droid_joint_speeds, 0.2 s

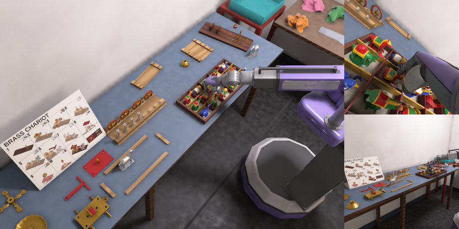R joints -48 77 90 -27 -46 46, 529 465 57, 2 2 -100, 96 28 3, 12, tips 15 30 122, 23 58 122, 6 57 123, -7 28 66, -16 30 59. Torso joints 682. Base. Camera -262 1300 1405, 46 -34 -82, -53 -84 5

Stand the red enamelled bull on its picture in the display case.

[0.00, -0.05, 0.009, -0.02, 0.05, 0.03, 1.00, 0.000, 0.000, 0.000, 0.000, 0.000, 0.000, 0.000, 0.000, 0.000, 0.000, 0.000, 0.000, 0.000, 0.000, 0.000, 0.000, 0.000, 0.000, 0.00]
